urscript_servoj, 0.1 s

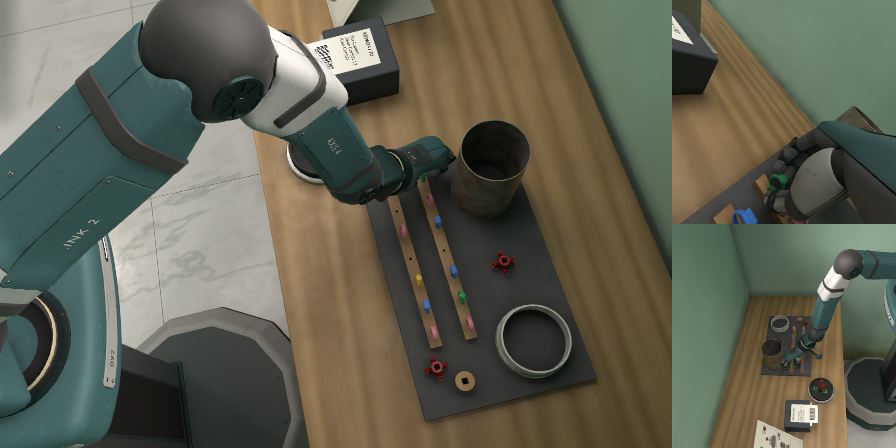R joints -21 62 106 -32 3, 580 215 44, 9 6 -99, 94 32 11, 22, tips 15 28 125, 24 65 125, 6 66 125. Torso joints 791. Base. Camera 418 -187 945, 1 36 -93, 97 -22 -8
servoj([-0.3618, 1.0875, 1.8507, -0.5501, 0.0476])
rq_move(196)
set_thumb([0.015, 0.028, 0.125])
set_index([0.024, 0.065, 0.125])
set_middle([0.006, 0.066, 0.125])
set_torso([0.791])
set_base([0.000, 0.000, 0.0000])

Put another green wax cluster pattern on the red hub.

servoj([-0.3619, 1.0898, 1.8496, -0.5521, 0.0512])
rq_move(195)
set_index([0.024, 0.066, 0.126])
set_base([0.000, 0.000, 0.0006])
